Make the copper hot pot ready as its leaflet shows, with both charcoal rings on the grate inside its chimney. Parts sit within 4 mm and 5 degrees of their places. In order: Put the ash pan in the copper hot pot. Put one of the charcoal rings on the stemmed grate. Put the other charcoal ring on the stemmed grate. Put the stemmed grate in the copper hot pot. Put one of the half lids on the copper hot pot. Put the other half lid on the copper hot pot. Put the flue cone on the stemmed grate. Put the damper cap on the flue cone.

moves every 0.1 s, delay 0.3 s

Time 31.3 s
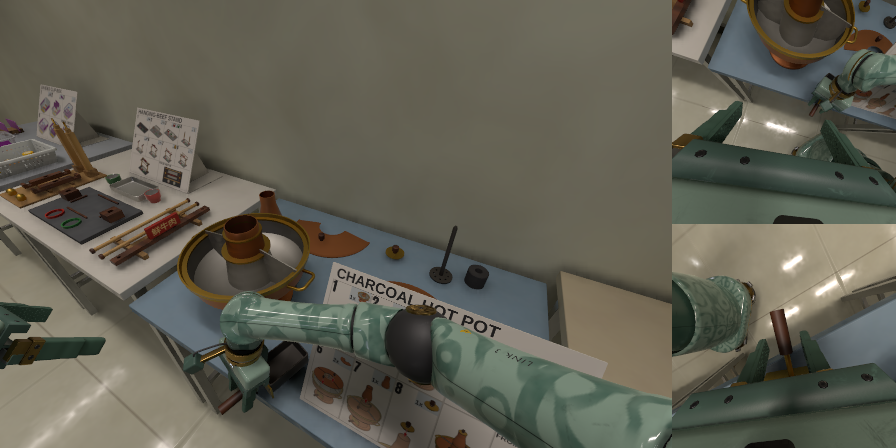C536 R453655316481596482432501573044e529585302 L410588308523582552591500459110e368561216 E484536

R502454498
R502451497
R502450496
R504450496
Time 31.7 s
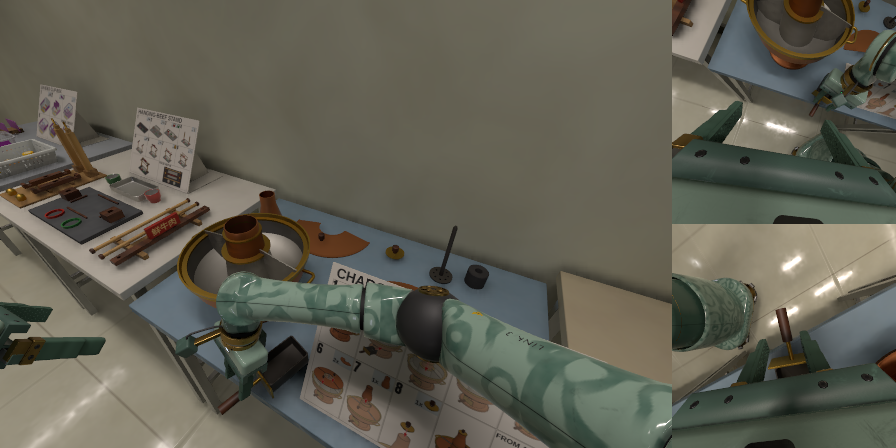C536 R454638316481597482432500573044e534579309 L410588308523582552591500459110e368561216 E484536

R507452495
R509459496
R508467497
R505480498
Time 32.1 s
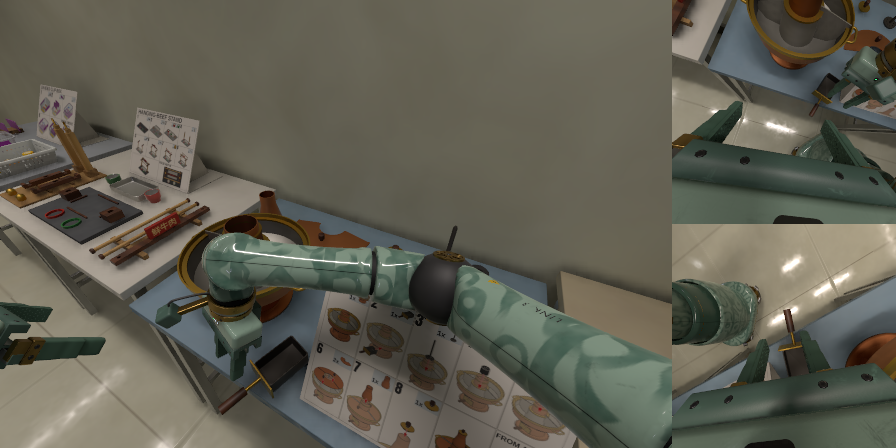C536 R455619314481597482432500573044e537571313 L410588308523582552591500459110e368561216 E484536

R502491499
R501496500
hold
hold
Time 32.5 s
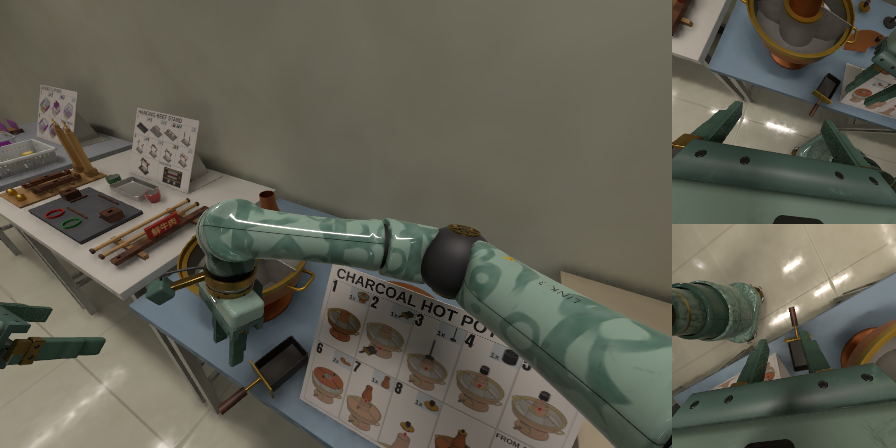C536 R458607313481596482432500573044e540563317 L410588308523582552591500459110e368561216 E484536

R504499500 L501500499
R508497502 L502502499500501500500
R519492505499502501500 L505507499500502500500
R531487508499503502500 L508512499500503500500
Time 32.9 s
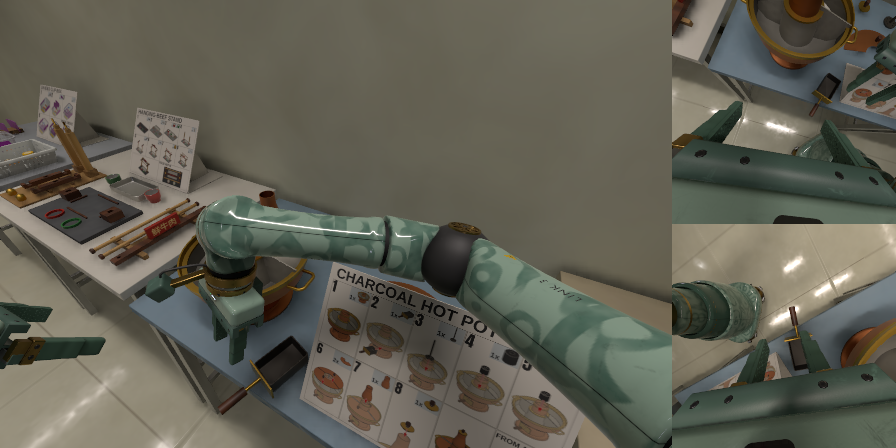C536 R458606313481596481432501573044e540562317 L411588308523582552591500459110e368561216 E484536

R540483511499503502500 L511516498500504500500
R544480513498503502500 L512518498501504500500
R546478513497503502500 L511519497501505500500
R547478513497503502500 L511519497500505500460
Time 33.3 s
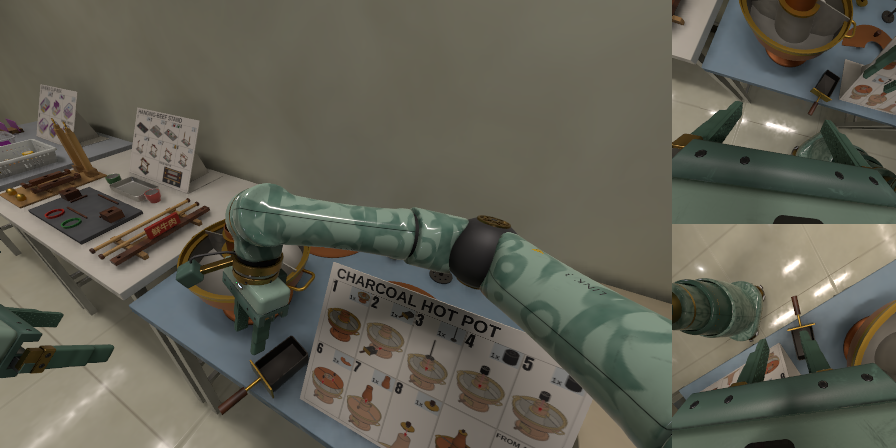C536 R469602316479596481434500575044e549561319 L413592307525582551590500456110e368562216 E484536

R548478513498503502500 L512519497500505500460
R548479514498504502500 L513519497501505500461
R547481515497504502500 L513519497501505500500
R547482515497503502534 L512519498500504500500
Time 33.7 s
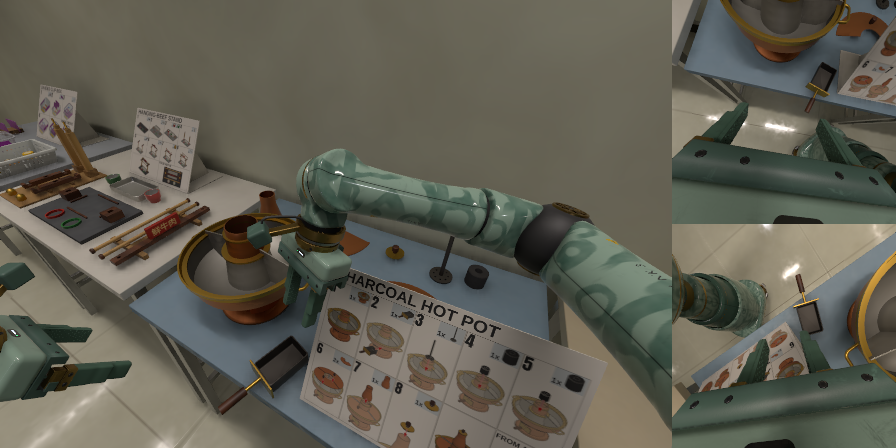C536 R489593322474594480438500578044e570557320 L418600306529582550586500449080e369566215 E484536

R548485516498503502500 L511520498500504500500
R550489518498503503500 L512520497500505500500
R549494517498503503500 L512519497501505500500
R550498517498504502500 L512520497501505499500
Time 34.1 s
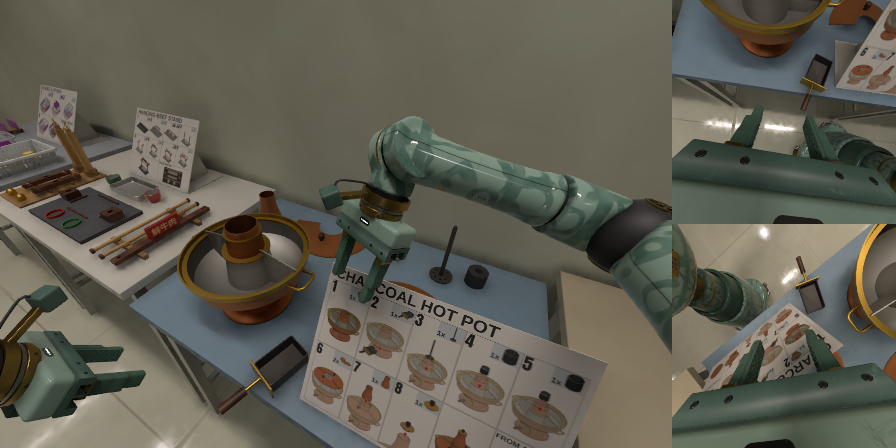C536 R510585329469593478443500582074e590552316 L424609306533581548582500443056e371571215 E484536

R549505516498504502500 L511519497500505500500
R548510514498503502500 L512519497500505500500
R548517511498503502500 L512519497500504500500
R546522508498504502500 L512519497500504499500
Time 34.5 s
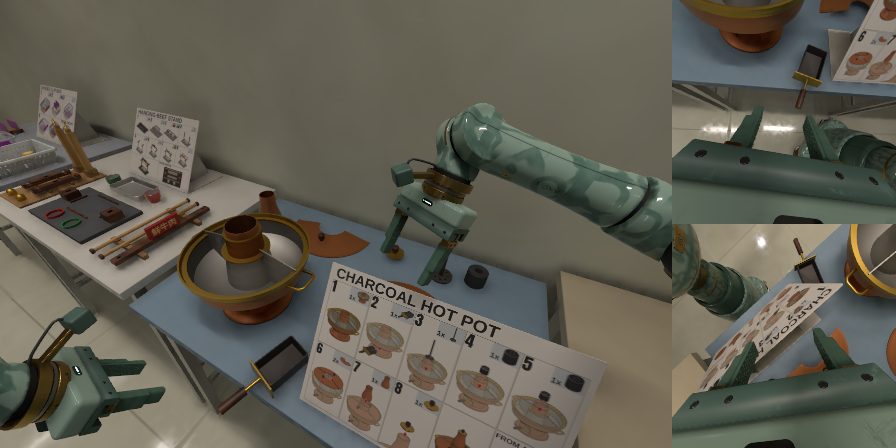C536 R532583336463590478448500585078e606551307 L429618304537581546578500437056e373576215 E484536

R544527504499504502500 L512519498501505500500
R541530502499503503500 L511519497501505500500
R539533500498504503500 L510516497500504500500
R539535499499504502500 L508513498500503500500
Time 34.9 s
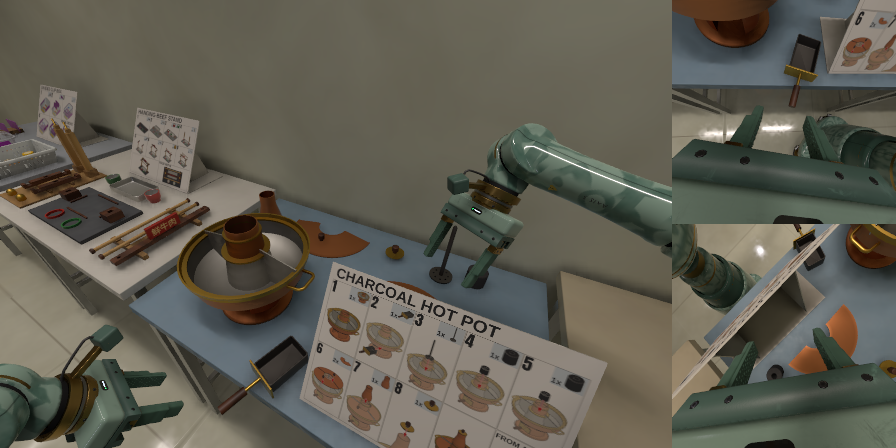C536 R553591341459588477452500588078e617552297 L434627303541580543573500431056e376581216 E484536

R539535499499504502500 L505508499500502500500
R538535498499504503500 L502504499
R538534498499503503500
R539533499499503502500
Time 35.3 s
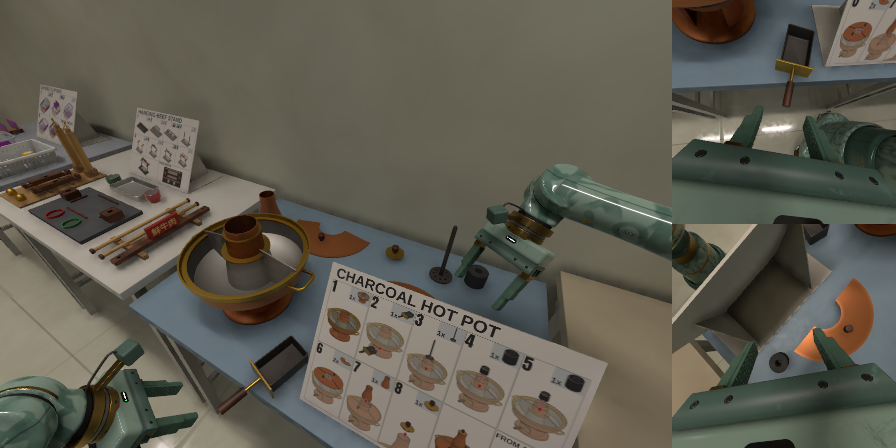C536 R571607341454586478457500590078e624554288 L438634302544580541569500427056e379586217 E484536

R535530500499504502500
R529525499499503502500
R519516499
R509507500500501500500
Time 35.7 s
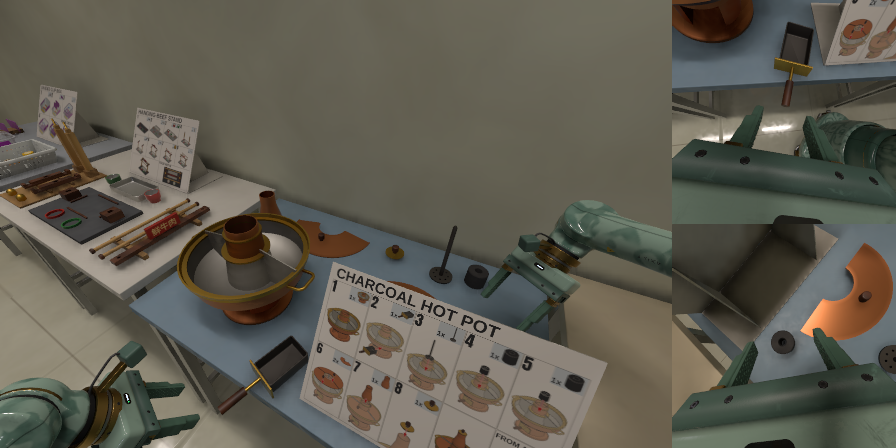C536 R588622341448583479462500592078e626556284 L439634302544580541568500427056e379586217 E484536

R503503500
hold
hold
hold
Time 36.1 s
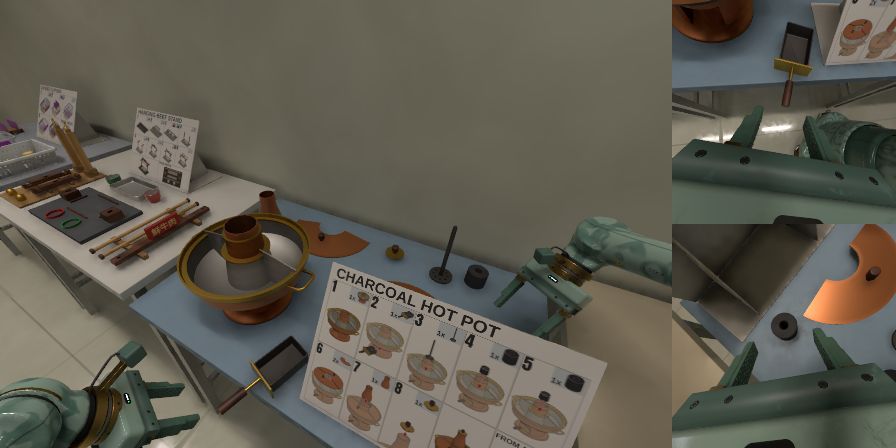C536 R595628341446582479464500593078e625559284 L439634302544580541568500427056e379586217 E484536

hold
hold
R500499500
hold
L499500500
R500499499
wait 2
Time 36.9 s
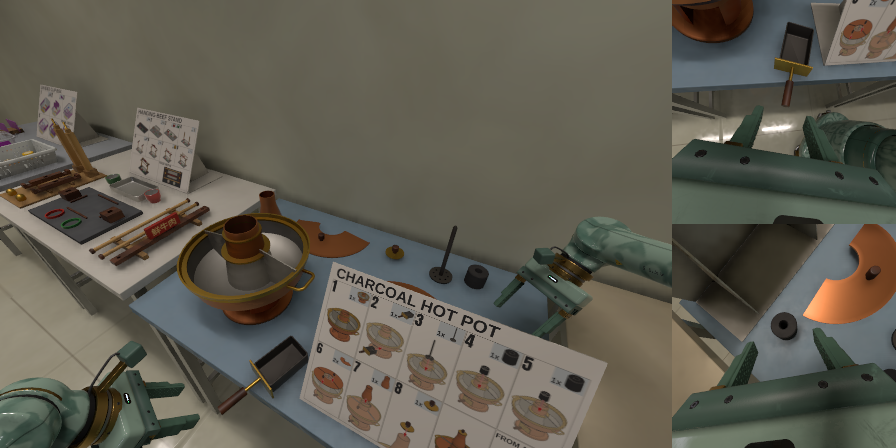C536 R595628341447582480464500593078e625559284 L439634302544580541568500427056e379586217 E484536

L502501500501500499500
L504504502
L508512506503500497500
L513520509504500495500
L517527512505500494500
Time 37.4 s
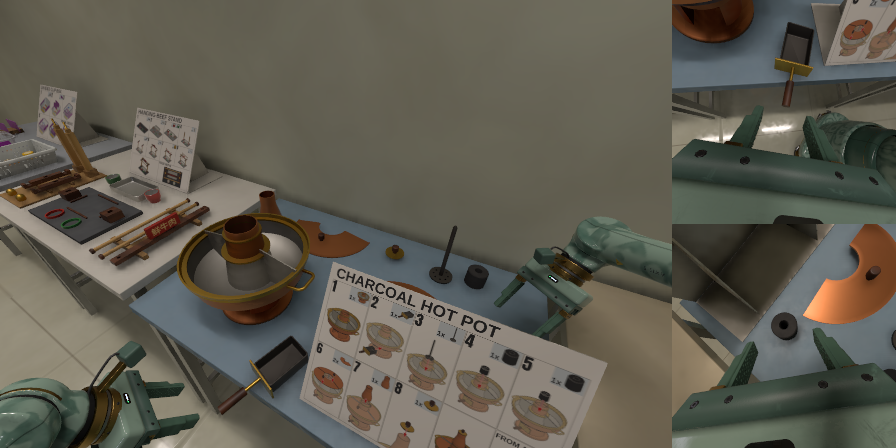C536 R595628341447582480464500593078e625559284 L439635303544580541568500427056e379587217 E484536

L519530513506500494500
L519528513506500495500
L517523512504500496500
L512517510
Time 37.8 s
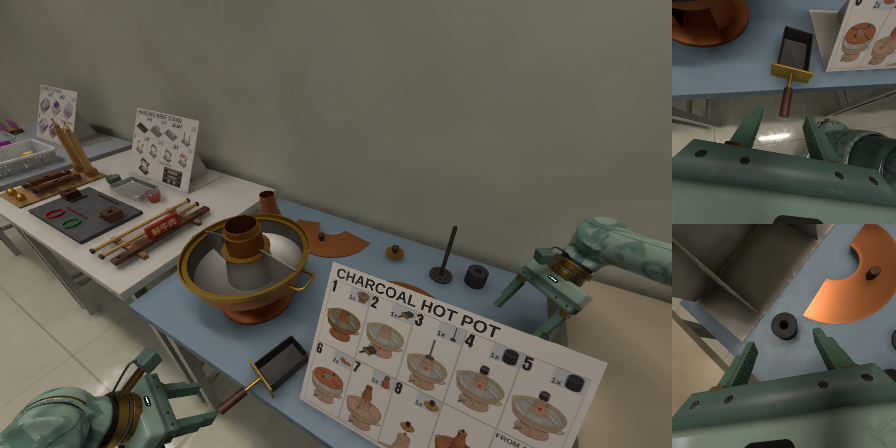C536 R595628341447582480464500593078e625559284 L444643307549574545568499427056e385593218 E484536

L508512507501499500500
L505507504e509507501
L503503502e506505500
hold
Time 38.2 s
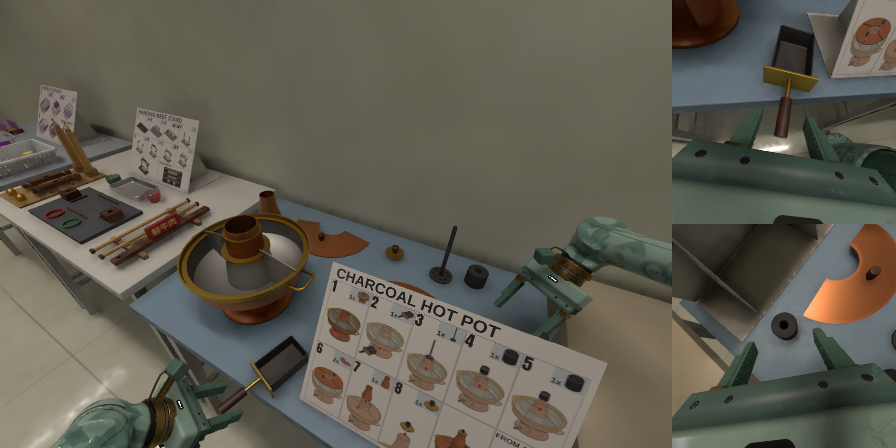C536 R595628341447582480464500593078e625559284 L451653312554568549568499427056e393601220 E484536

hold
hold
L500499499500500500460
L500499500500500500460
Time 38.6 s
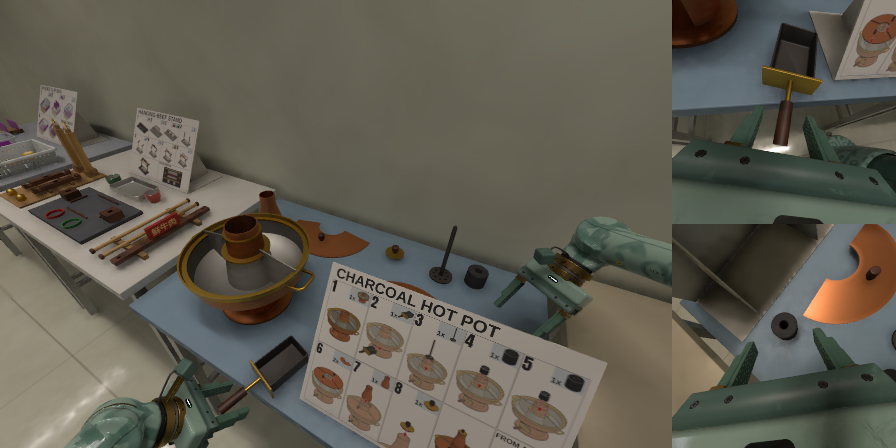C536 R595628341447582480464500593078e625559284 L453655314553568550569500427056e395603221 E484536

L500500500500500500460
L500500500500500500482
hold
hold
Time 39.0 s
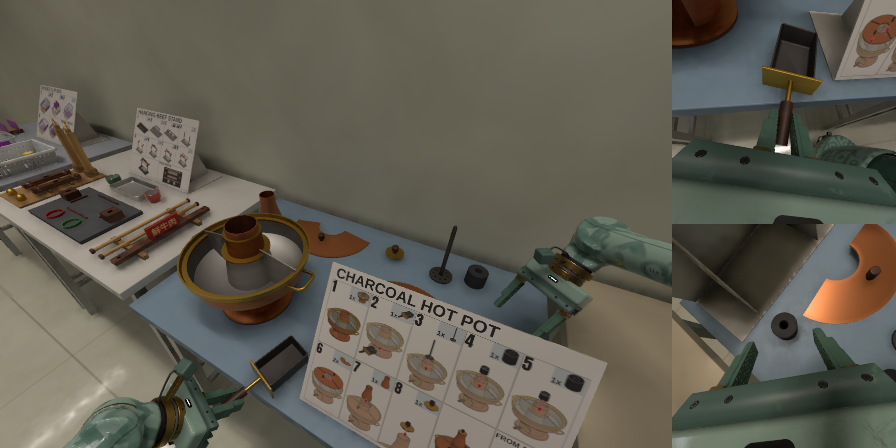C536 R595628341447582480464500593078e625559284 L453655314553568550569500427017e395603221 E484536

L500498500
L500495499
L499487498
L496480495501500499500
L489476486501498499500
L482476478501496499500
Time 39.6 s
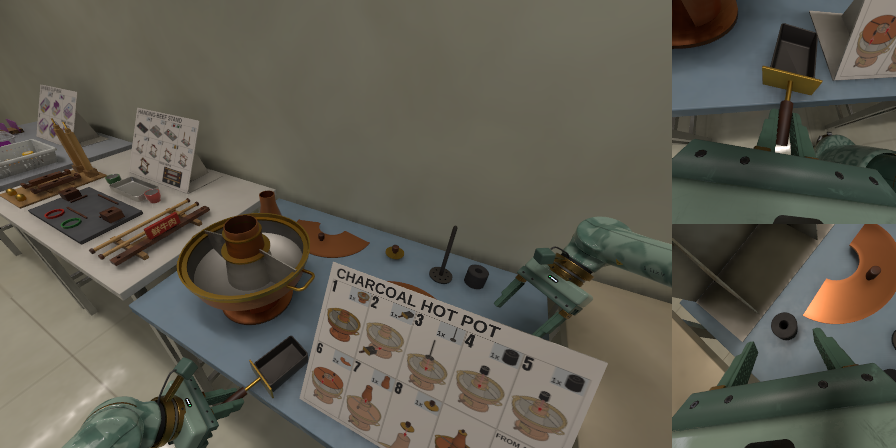C536 R595628341447582480464500593078e625559284 L453655313553569550569500427017e395603221 E484536

L473478472501495499500
L467480471500495500500
L462481474500494500500
L458481480501494499500
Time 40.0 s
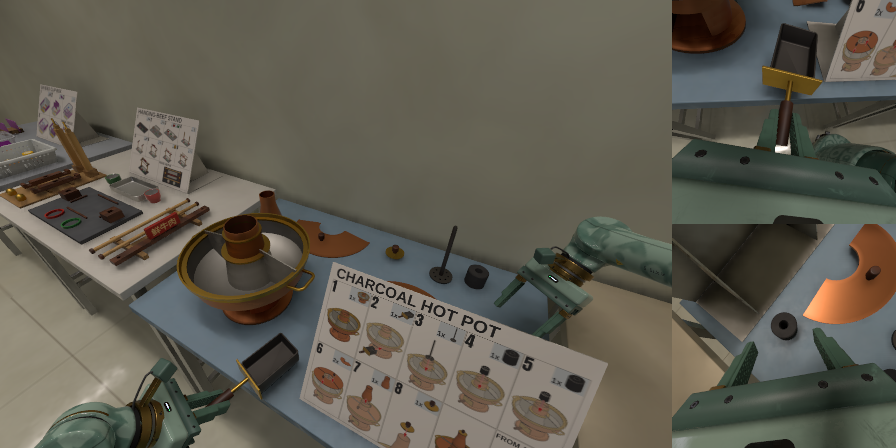C536 R595628341446582480464500593078e625559284 L448645308551568552571500430017e388597214 E484536

L455480487501494499500
L454479495500494500500
L454479506500494500500
R500500500 L457478515501494500500
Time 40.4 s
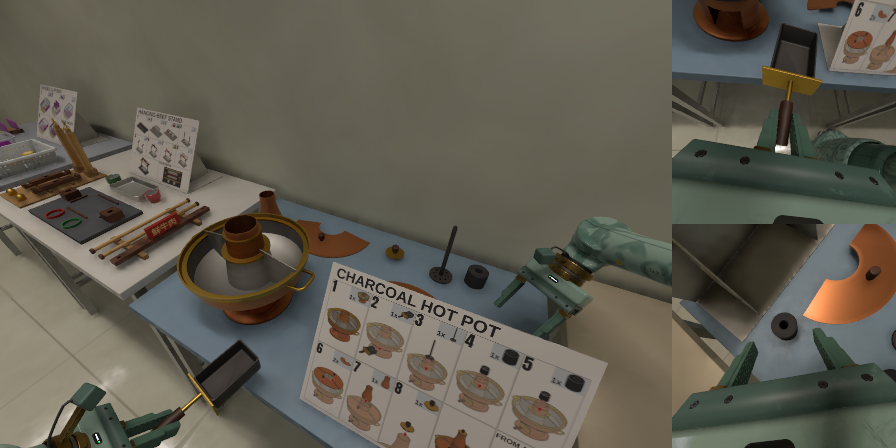C536 R595628341446582480464500593078e625559284 L431637296547568557577500436017e377582201 E484536

L464478523501494500500
L472481527500494500500
L482486524501496499500
L490491516501497499500
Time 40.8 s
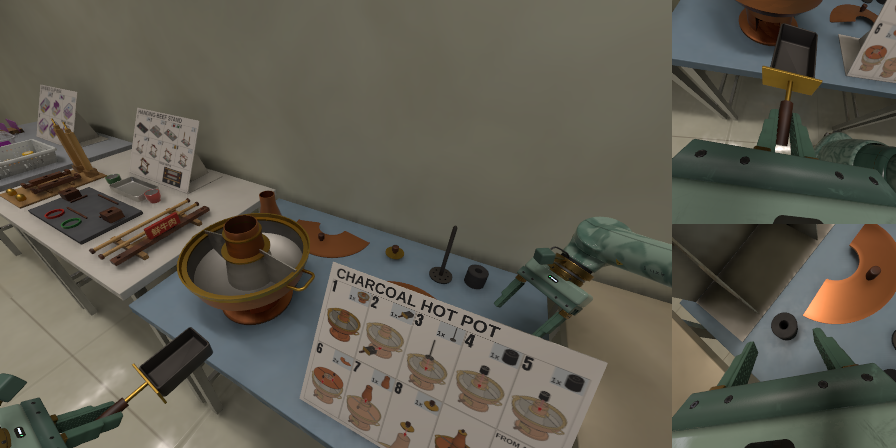C536 R595628341446582480464500593078e625559284 L411628298541568560582500443017e370567199 E484536

L495494508
hold
hold
hold
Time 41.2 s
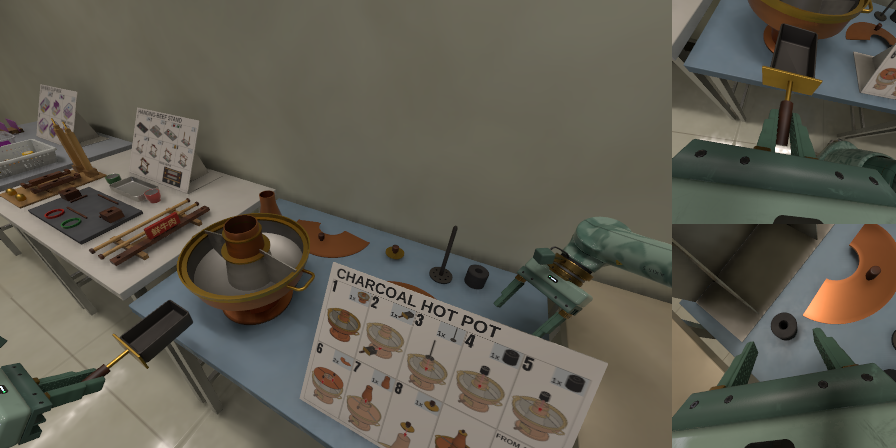C536 R595628341447582479464500593078e625559284 L402622308538568562586499449017e371569203 E484536

L500499500
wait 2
L501502500
L503507501
L505517502501499500500
L508528504
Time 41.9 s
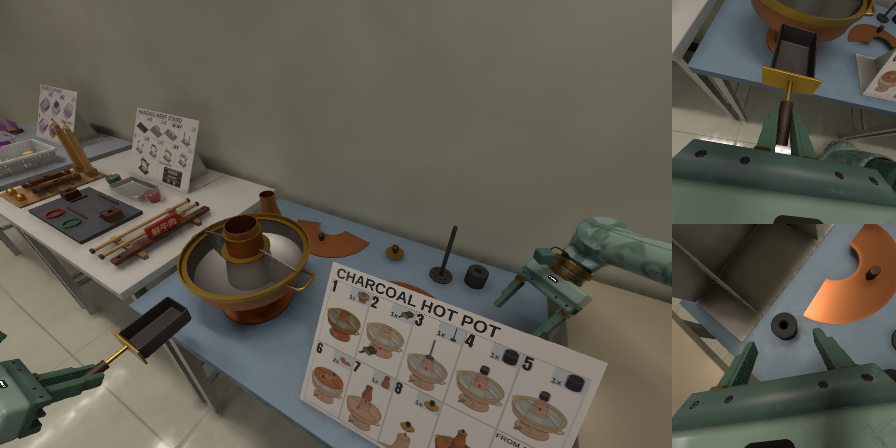C536 R595628341447582480464500593078e625559284 L402621309537568563586499449017e371569204 E484536

L511536508501499499500
L513540512
L515538518500499500500
L516533524
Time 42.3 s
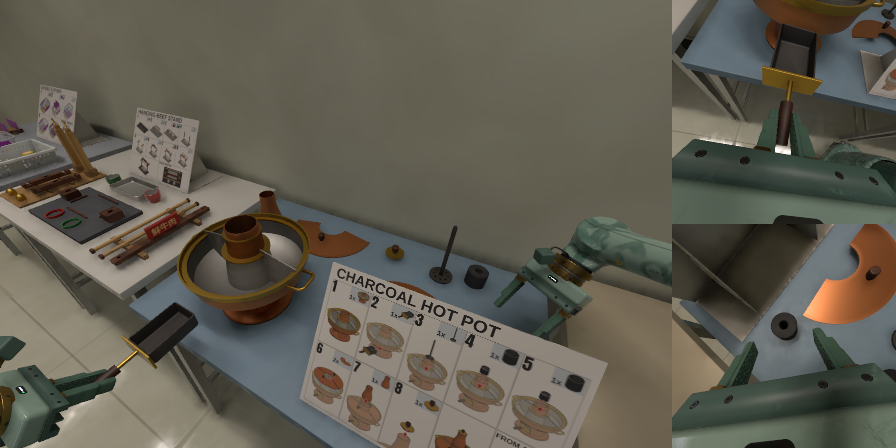C536 R595628341447582480464500593078e625559284 L404629310537568563587500450017e373575206 E484536

L515524524
L513515521
L511508519
L509503517
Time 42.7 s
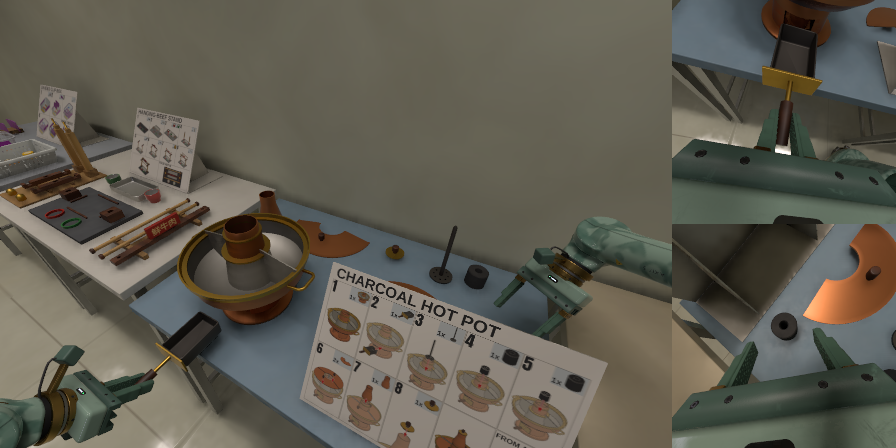C536 R595628341447582480464500593078e625559284 L411646318536568563587499451017e381590214 E484536

L509501515
L509500514
L508498515
L508498514
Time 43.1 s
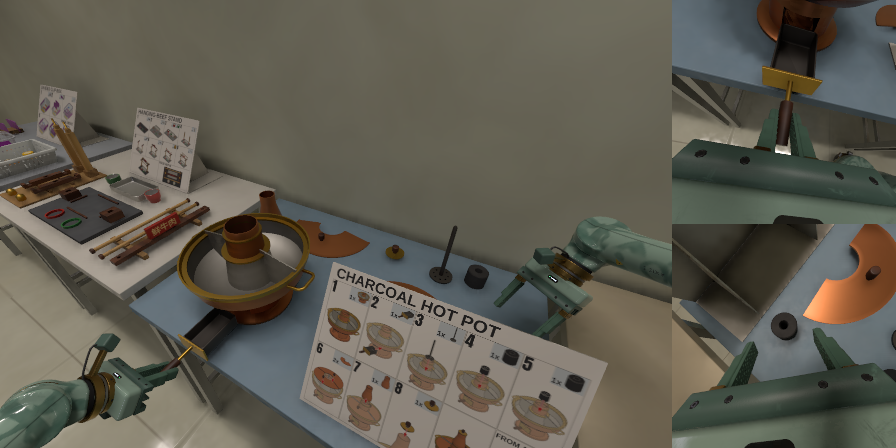C536 R595628341447582480464500593078e625559284 L415651327536568564587499451017e387595223 E484536

L507499512
L506499509
L503498506
L502499503
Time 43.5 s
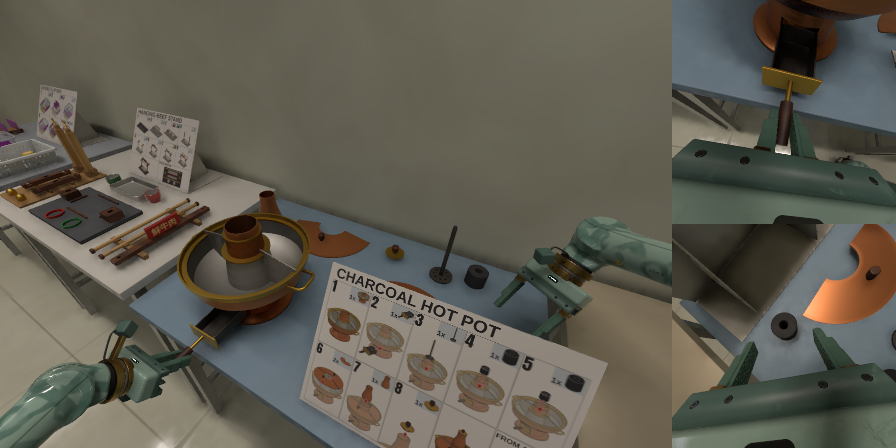C536 R595628341447582480464500593078e625559284 L419652334536568564587499451017e391597229 E484536

hold
hold
L500498499
hold
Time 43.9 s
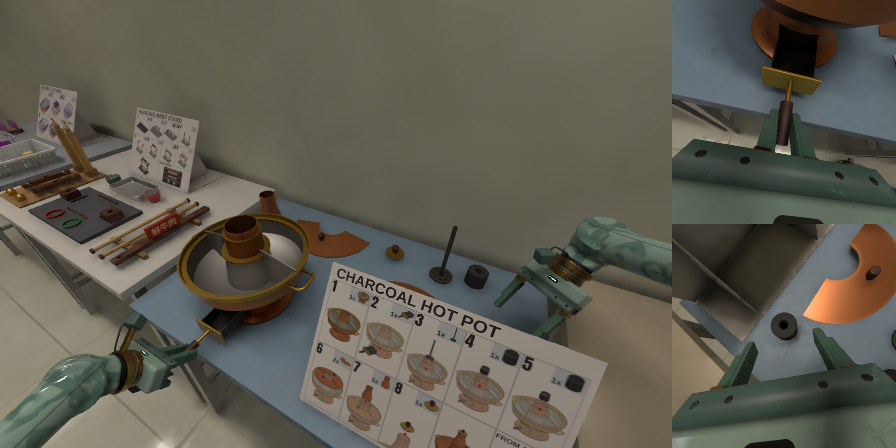C536 R595628341447582480464500593078e625559284 L421652337536568564587499451017e393598232 E484536

hold
L501499502
L502499504
L505499508
L508499513
L511499518
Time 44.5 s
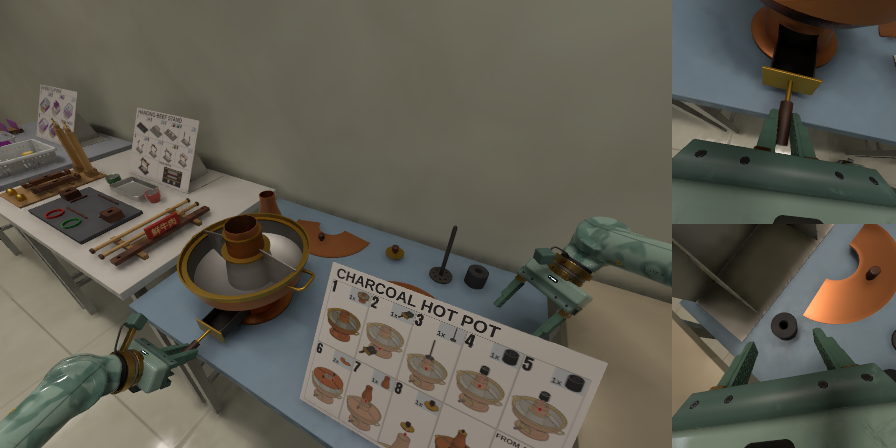C536 R595628341447582480464500593078e625559284 L421652337536568564587499451017e393598232 E484536

L512500521
L512500521
L511500519
L510500517
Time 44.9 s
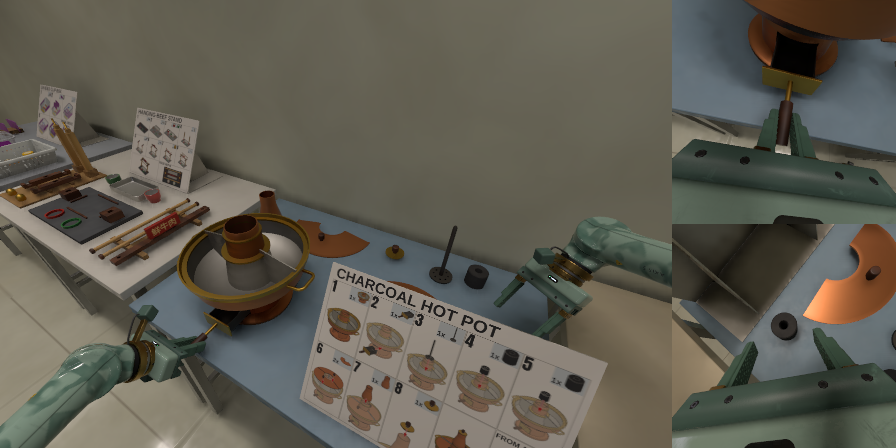C536 R595628341447582480464500593078e625559284 L424652343536568564587499451017e396598238 E484536

L509499515
L506499511
L504499507
L503498504
